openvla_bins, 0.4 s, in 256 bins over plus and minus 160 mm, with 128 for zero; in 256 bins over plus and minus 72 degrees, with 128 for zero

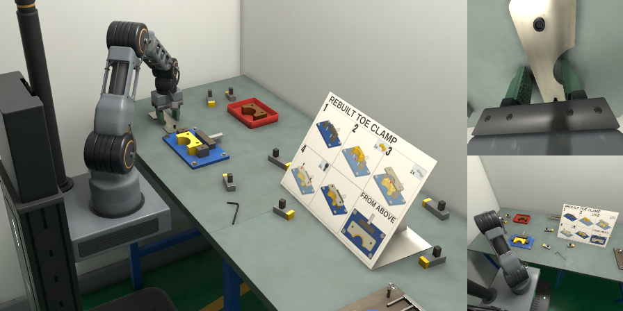R -226 -130 2105, 0 85 52, -86 26 -43, 46. Base. Camera 985, 0 -86 -51

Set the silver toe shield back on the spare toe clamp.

128 129 128 128 128 128 17 128 128 128
